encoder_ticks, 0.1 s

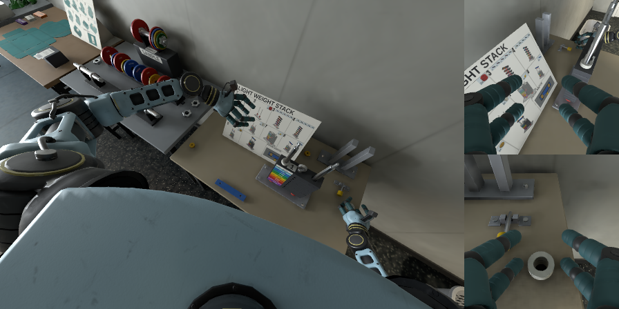R joints -22 36 -11 71 77 16 59, 405 -469 39, 84 -22 -50, -25 -97 0, 43, tips 19 -29 131, 19 30 131, -19 30 131, -19 -30 131. L joints 46 59 -62 105 114 -41 32, 492 97 338, 22 -83 -51, -97 -26 0, 42, tips 19 29 131, 19 -29 131, -19 -29 131, -19 29 131. Torso joints 845. Base. Camera 111 21 784, 42 15 -90, 34 -94 0
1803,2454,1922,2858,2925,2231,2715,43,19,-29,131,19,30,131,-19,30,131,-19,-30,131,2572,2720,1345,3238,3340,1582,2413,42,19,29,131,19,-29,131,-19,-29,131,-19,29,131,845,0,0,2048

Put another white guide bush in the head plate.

1805,2458,1914,2857,2920,2239,2729,29,19,-24,131,19,25,131,-19,26,131,-19,-25,131,2572,2720,1345,3238,3340,1582,2413,42,19,29,131,19,-29,131,-19,-29,131,-19,29,131,845,0,0,2048
